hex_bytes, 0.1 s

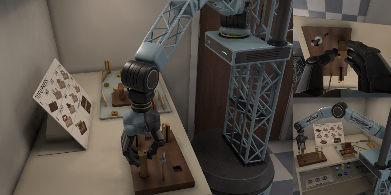R -39 570 660, -3 100 -1, -99 -3 -15, 22, tips 0 -23 176, 30 20 178, 0 22 179, -30 20 178. Camera 687, -2 48 88, 100 4 0

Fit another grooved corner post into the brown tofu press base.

80080582B800800800F36800800800800800800800800800800800800
